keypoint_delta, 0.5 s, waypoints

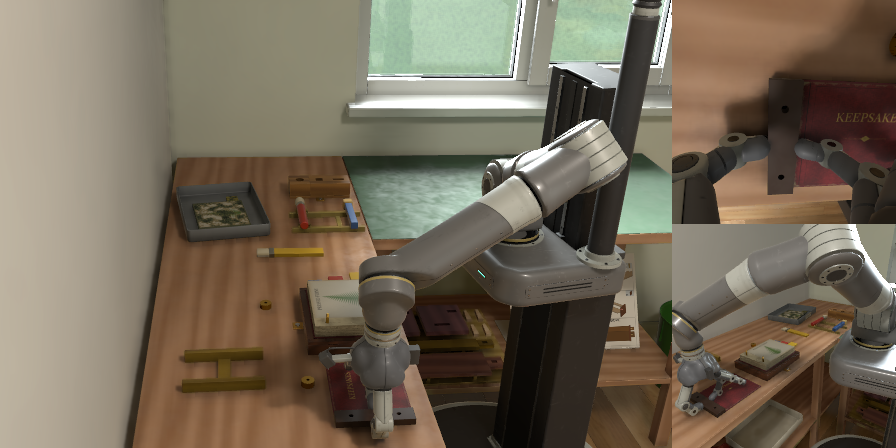R 99 905 1152, -1 100 9, -11 -9 99, 25, tips 0 -27 157, 30 127 155, 0 22 159, -30 127 155. Base. Camera 913, 1 42 91, 100 -3 0

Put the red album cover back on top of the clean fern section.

R499428505498498514501501485t500518490i500500500m500472484r500501500 B500500500
